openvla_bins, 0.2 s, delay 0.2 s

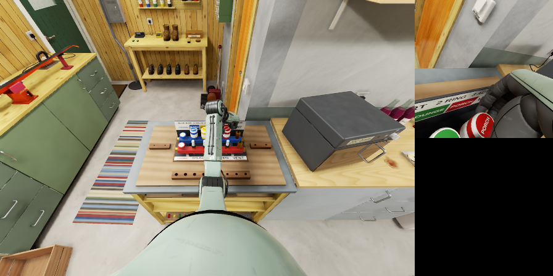R 117 -50 906, 0 66 76, 78 -47 41, 34, tips 18 28 148, 31 80 150, 8 82 149, -13 52 67. Base. Head 7 49. Camera 1681, 0 -66 -75

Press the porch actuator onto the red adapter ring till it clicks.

128 132 133 126 131 131 42 128 128 128 128 128 128 128 128 128 128 128 128 128 128 128 128 128
